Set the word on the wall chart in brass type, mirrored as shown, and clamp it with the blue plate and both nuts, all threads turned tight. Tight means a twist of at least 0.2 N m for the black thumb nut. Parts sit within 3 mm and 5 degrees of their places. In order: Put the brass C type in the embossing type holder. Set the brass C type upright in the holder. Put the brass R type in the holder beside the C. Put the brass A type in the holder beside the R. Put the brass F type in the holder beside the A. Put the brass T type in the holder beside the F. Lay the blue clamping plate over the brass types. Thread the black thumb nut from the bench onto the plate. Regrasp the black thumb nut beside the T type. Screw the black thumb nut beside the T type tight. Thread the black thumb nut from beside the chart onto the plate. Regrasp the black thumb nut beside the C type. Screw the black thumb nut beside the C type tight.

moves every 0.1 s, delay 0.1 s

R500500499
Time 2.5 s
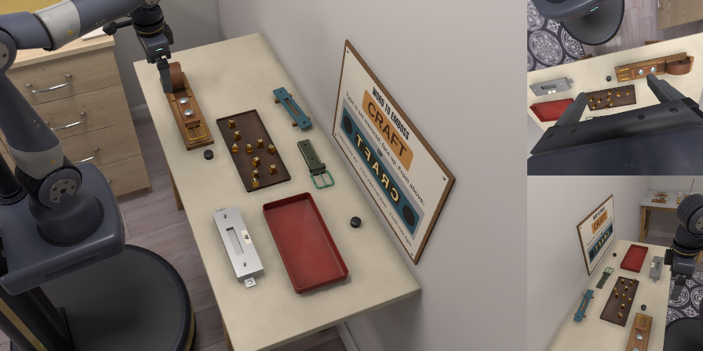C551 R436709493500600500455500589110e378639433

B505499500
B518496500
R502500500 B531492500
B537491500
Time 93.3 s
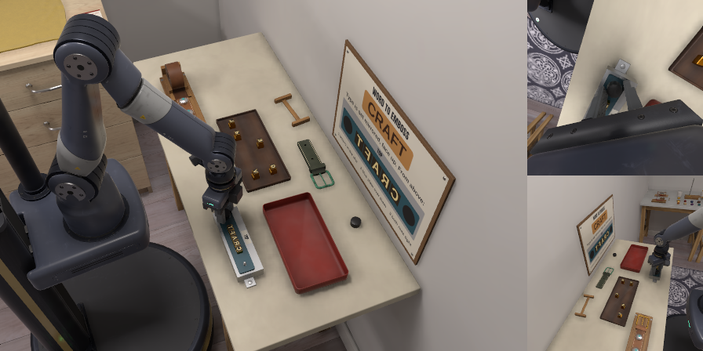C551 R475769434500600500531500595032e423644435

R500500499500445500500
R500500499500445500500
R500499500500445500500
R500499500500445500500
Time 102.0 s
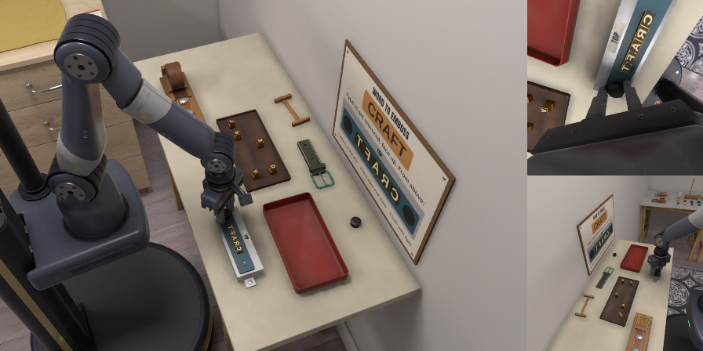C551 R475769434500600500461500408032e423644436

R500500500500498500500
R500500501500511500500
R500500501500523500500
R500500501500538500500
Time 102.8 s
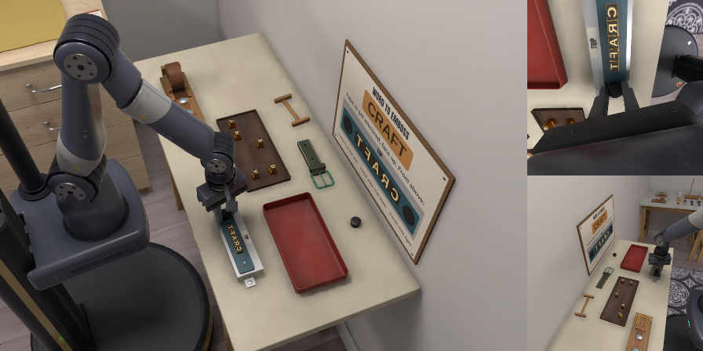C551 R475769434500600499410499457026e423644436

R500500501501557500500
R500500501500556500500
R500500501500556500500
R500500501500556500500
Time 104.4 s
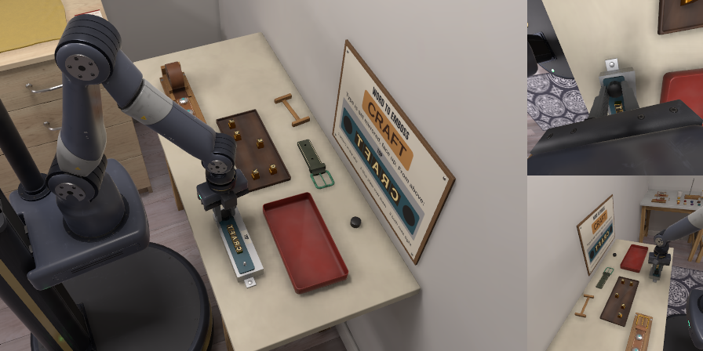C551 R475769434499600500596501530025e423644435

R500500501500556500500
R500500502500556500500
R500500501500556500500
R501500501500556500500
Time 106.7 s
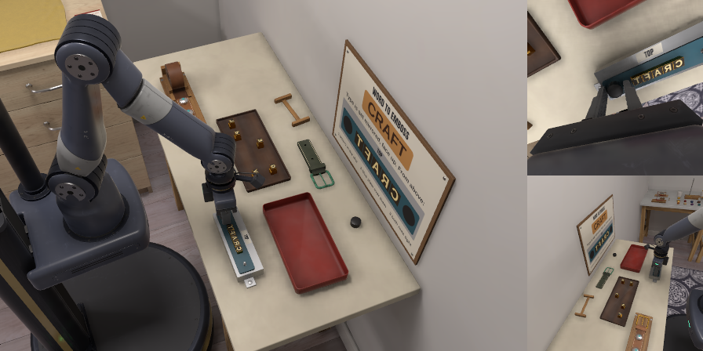C551 R475769434499600500523500403031e423644435

R500499500501475500500
R499500499500461500500
R499500500500451500500
R500500500500447500500
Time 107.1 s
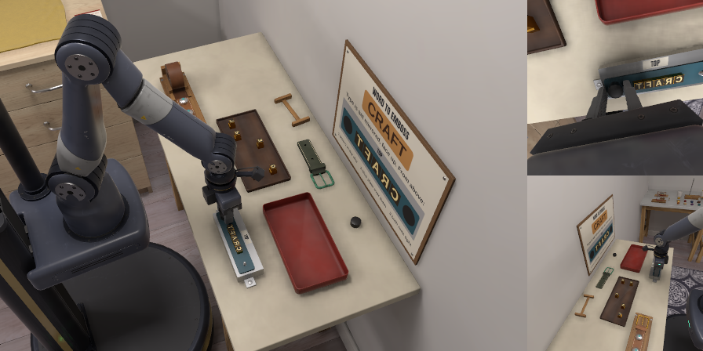C551 R475769434499600500554500416031e423644435

R500500500500446500500
R500500500501446500500
R500500500501446500500
R500499499500446500500
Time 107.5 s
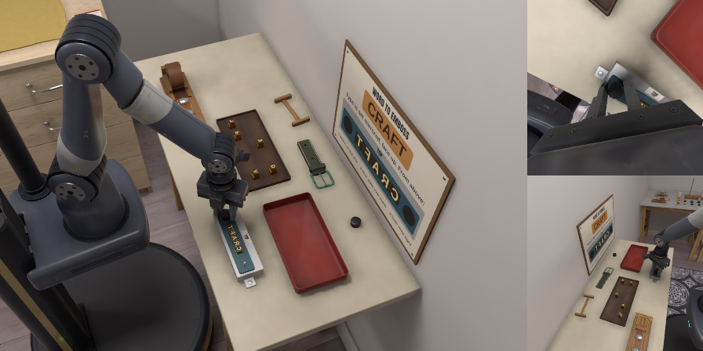C551 R475769434499600500600501490031e423644435

R499499500500445500500
R499500500500446500500
R500500500500446500500
R500500500500446500500
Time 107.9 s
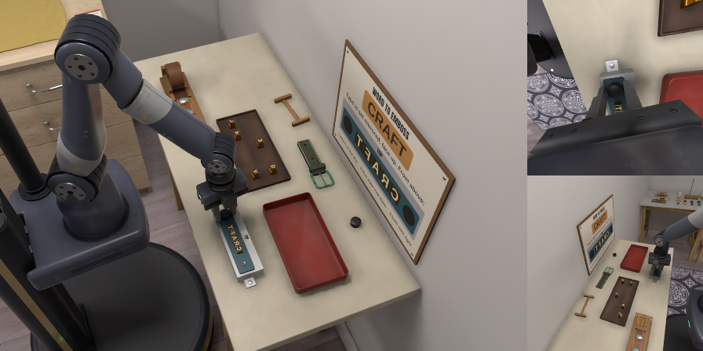C551 R475769434499600500576501565031e423644435

R500500499500446500500
R500500499500446500500
R500499500500446501500
R499499500500446501500
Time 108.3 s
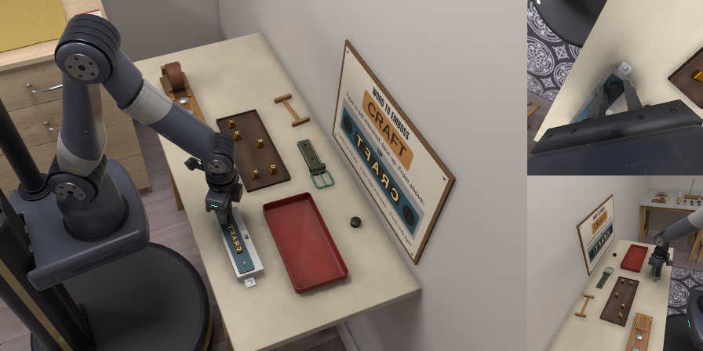C551 R475769434500600500515500599031e423644435

R500500500500448500500
R500500500500457500500
R500500500500468500483
R500500499500483500500
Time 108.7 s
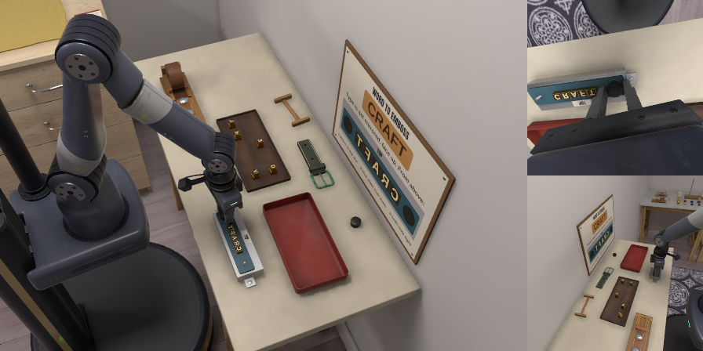C551 R475769434499600499439500579031e423644436

R500500499500497500500
R499500500500511500500
R499500500500523500500
R499500500500535500500
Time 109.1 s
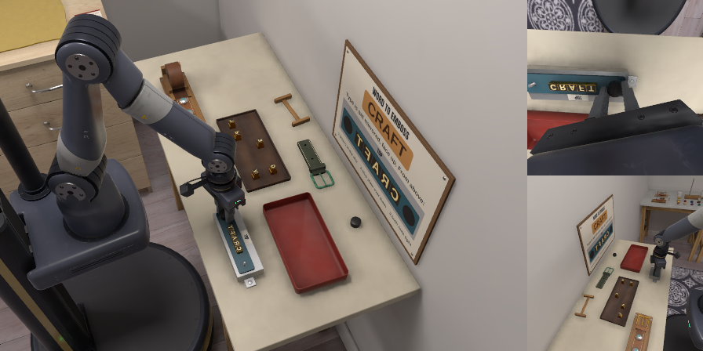C551 R475769434499600500441500581025e423644436

R499500500500545500500
R499500500500550500500
R499500500500549500500
R499500501500550500500
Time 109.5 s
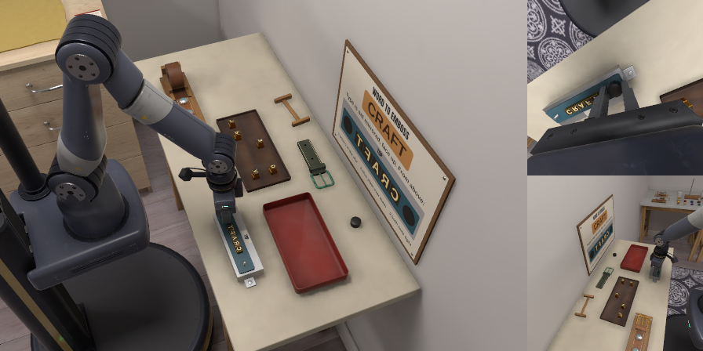C551 R475769434499600500502500600025e423644435

R499500501500550500500
R499500501500551500500
R499500501500551500500
R499500501500550500500
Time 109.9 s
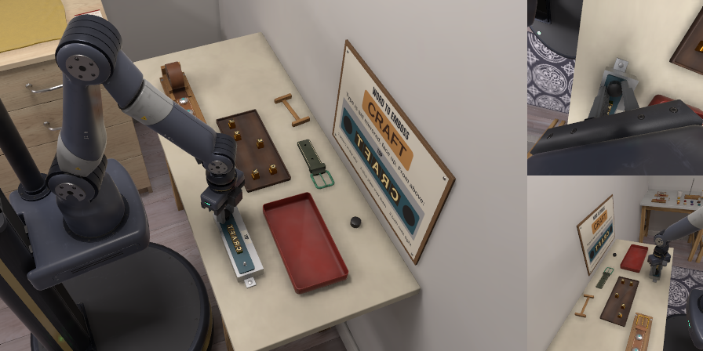C551 R475769433499600500569501573025e423644435

R499500502500549500500
R500500502500542500500
R500500502500533500500
R500500502500529500500
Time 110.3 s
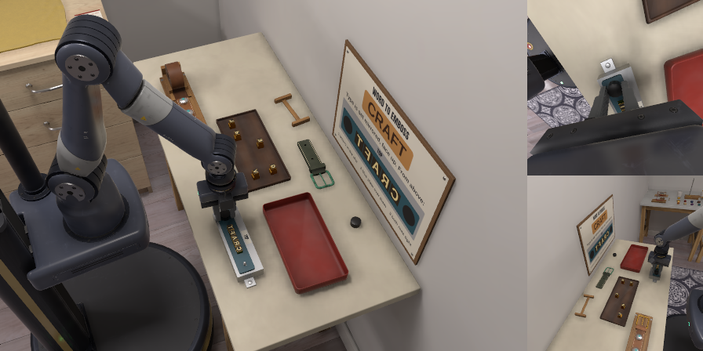C551 R475769433499600500599501517025e423644435

R500500502500529500500
R500500502500529500500
R500500502500527500500
R500500502500518500500
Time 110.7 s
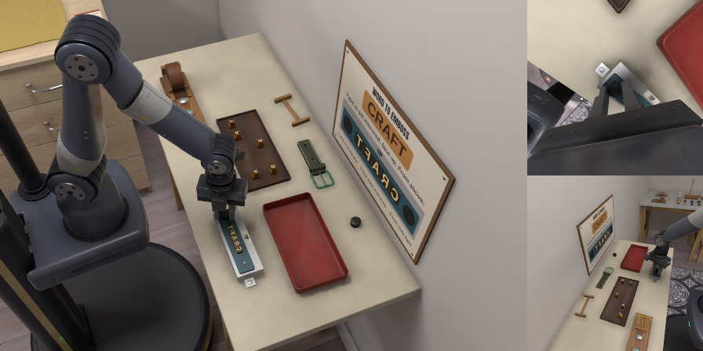C551 R475769433499600500597501476026e423644435

hold
hold
hold
R500500501501507500500
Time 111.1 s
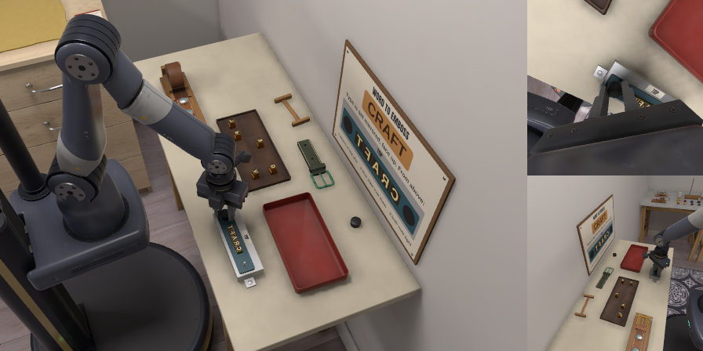C551 R475769434499600500594501466025e423644435

R500500501501512500500
R500500501500514500500
R500500501500513500500
R500500500500509500500
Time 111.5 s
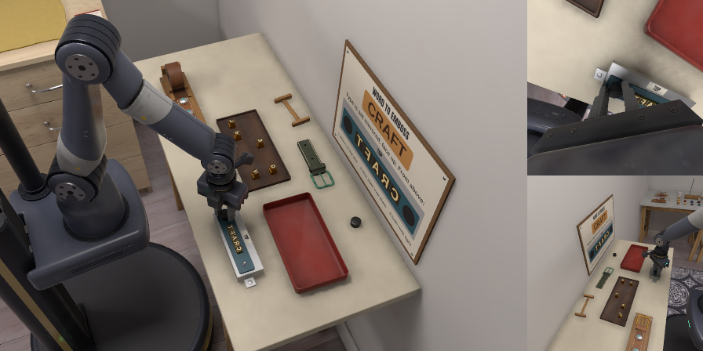C551 R475769434499600500589501454026e423644435

hold
hold
R500500500500500500500
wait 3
R500500500500500500510
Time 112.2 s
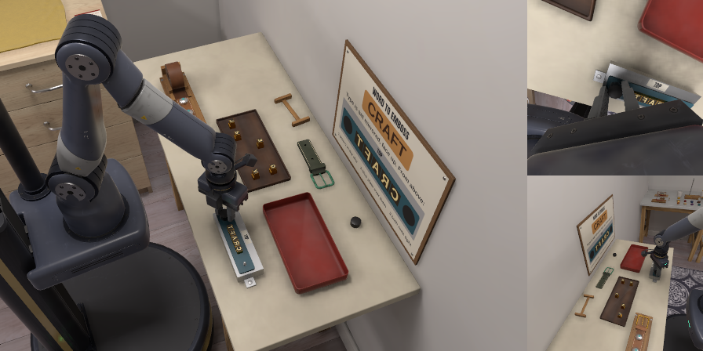C551 R475769434499600500585501448026e423644435

R500500500500500500508
hold
hold
R500499499
R501490499
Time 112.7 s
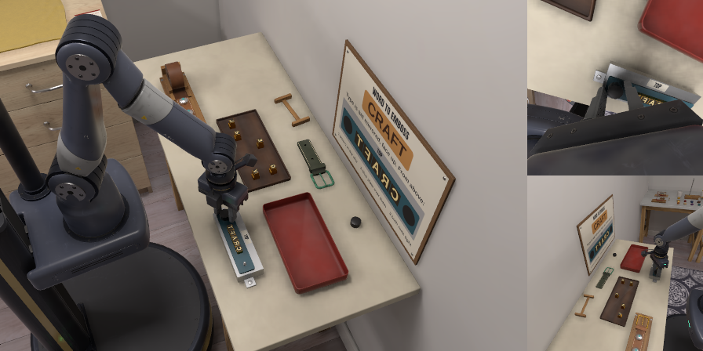C551 R475769434499600500585501448034e423644435

R503480500500500500508
R518478500500490500500
R535482499500478500500
R544490499500470500500
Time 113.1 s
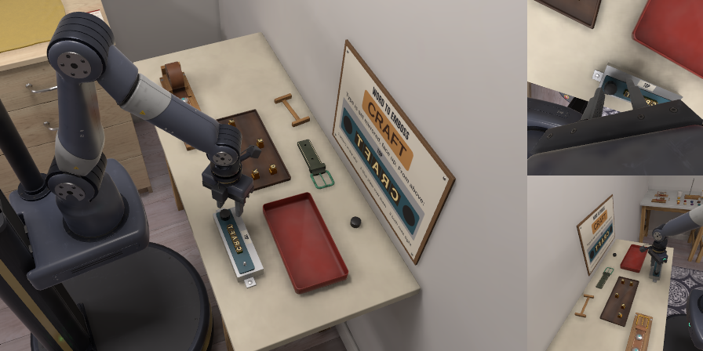C551 R483761434499600500592500462042e422644436

R543496499500466500500
R540499499500465500500
R537499499500465500500
R534499499500466500500
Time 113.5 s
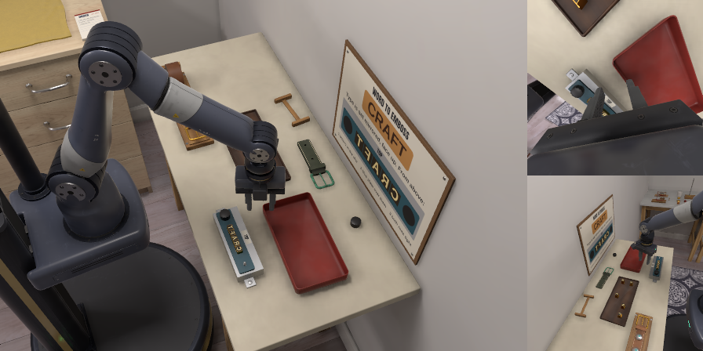C551 R501760434499600500599501512042e435649435

R532499499501465499500
R532500499501465499500
R531500499500465500500
R531501499500465500500
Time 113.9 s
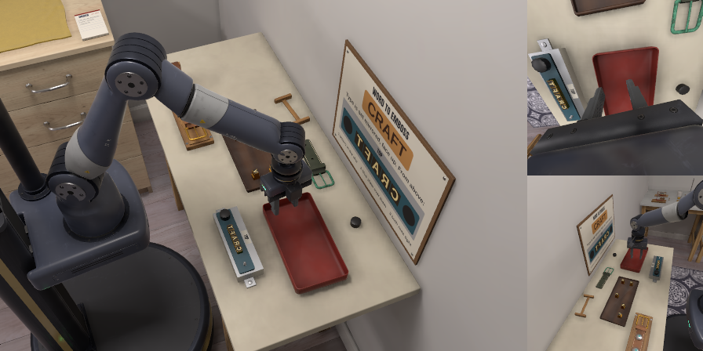C551 R513760433499600500584500555042e442653435

R532502499500465499500
R532503499500466499500
R533504500500465500500
R535504500500465500500
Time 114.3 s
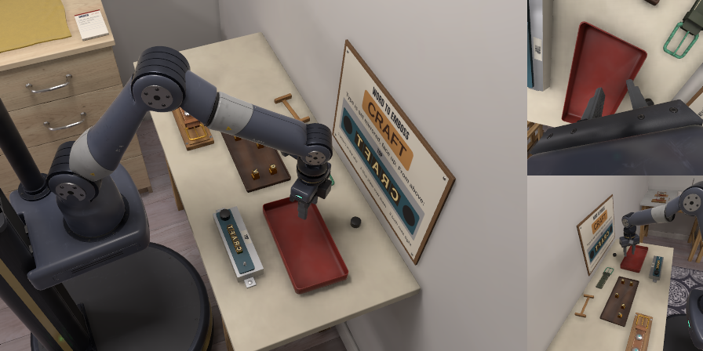C551 R529761433499600500539500592042e455663435

R536505499500465499500
R540505499500465499500
R543506499500467499500
R538509499500474499500
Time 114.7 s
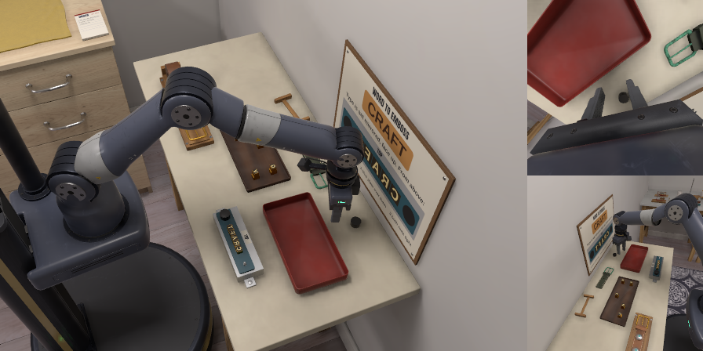C551 R544764433499600500495500600042e464672434

R530511499500482500500
R517510499500491500500
R506508500
R500505500
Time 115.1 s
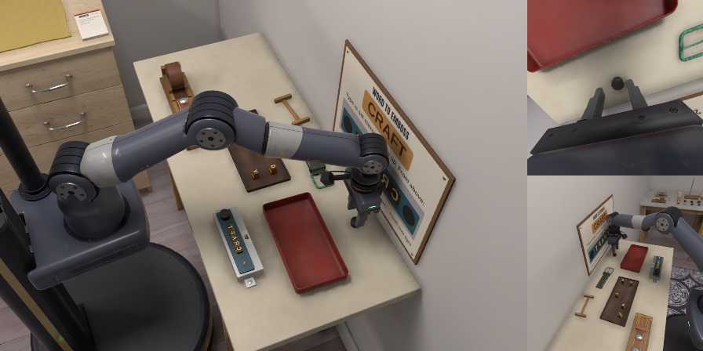C551 R555769433499600500472500596042e474687434

R500502500500500499500
hold
R499499500
hold
hold
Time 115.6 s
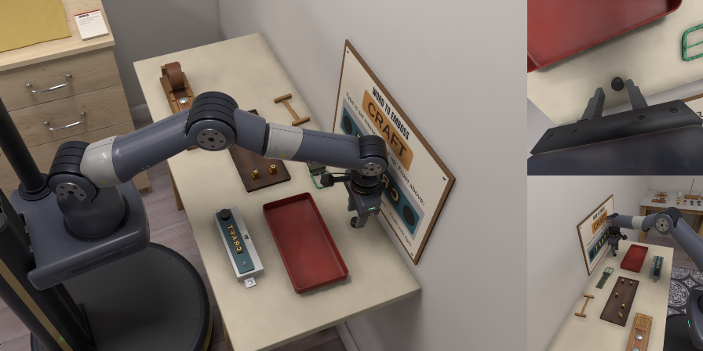C551 R555769433500600500472500596042e474687434

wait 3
R498499500
hold
hold
R501507502500493500500
R503514504500486500500
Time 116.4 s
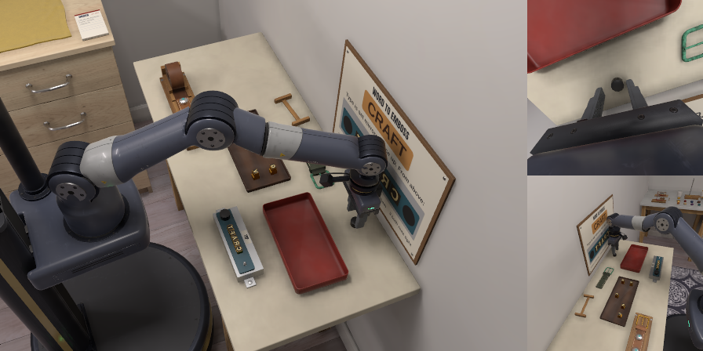C551 R555769433500600500472500596042e474687434

R502516504500489500500
R500512501
R499508500
R499504500
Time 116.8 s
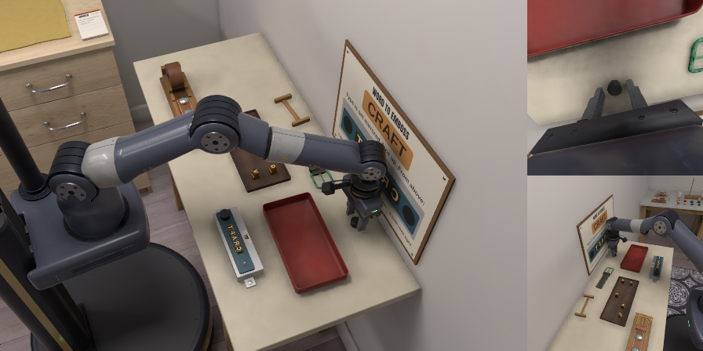C551 R556776434500600500459500591042e476690435

hold
hold
R499500500500500500474
hold
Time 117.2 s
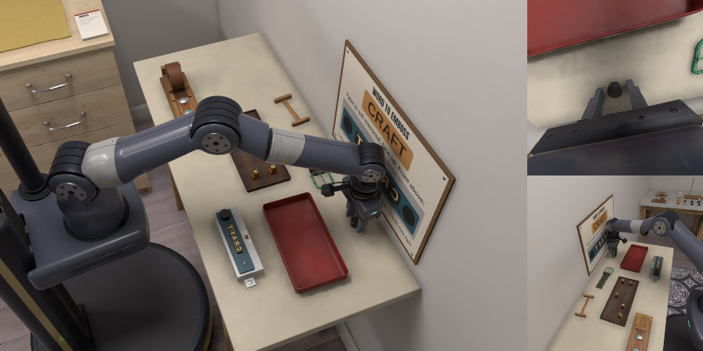C551 R556777434500600500459500591041e476691435

hold
hold
hold
hold
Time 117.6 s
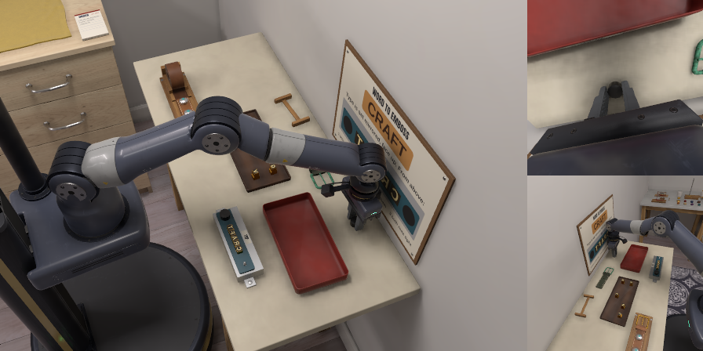C551 R556777434500600500459500591026e476691435

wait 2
R500488500
R498477499500499500500
R490468495500491500500
R480466490500481500500
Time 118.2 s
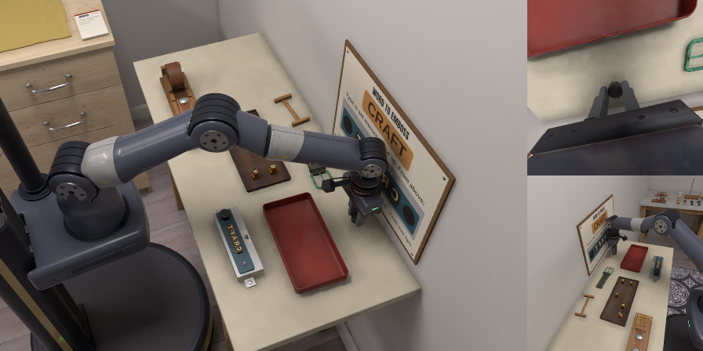C551 R554769433500600500454500589026e473686434

R470473485500474500500
R463484482500470500500
R462491481500468500500
R464493483500468500500
